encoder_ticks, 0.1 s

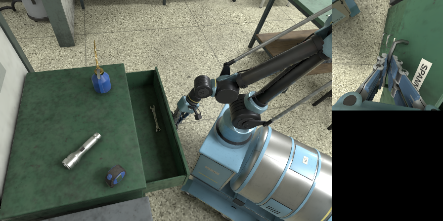R joints -28 -20 137 7 68 71, 533 179 44, 26 28 -92, 65 65 38, 10. Camera 318 756 945, 26 -54 -80, -85 -52 8
1733,1825,3604,2131,2823,2856,10

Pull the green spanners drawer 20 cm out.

1751,1786,3578,2133,2826,2836,0
